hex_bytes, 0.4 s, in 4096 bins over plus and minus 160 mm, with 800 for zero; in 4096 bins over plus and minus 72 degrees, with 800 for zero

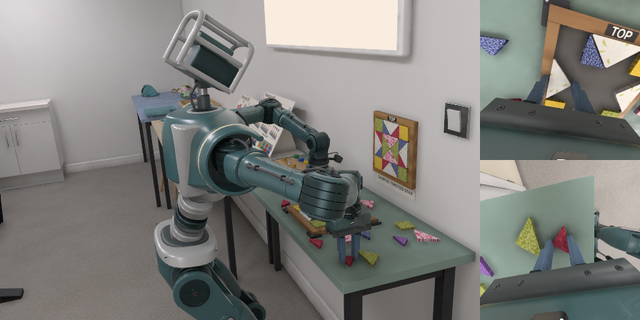R 244 609 1054, 0 100 0, -95 0 -32, 28. L 228 595 1408, 0 100 1, 28 1 -96, 47. Base. Camera 628, -2 29 96, 100 8 0

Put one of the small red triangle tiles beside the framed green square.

7E67F36B48008027E1D347F17DA70C800800800A5E800800800
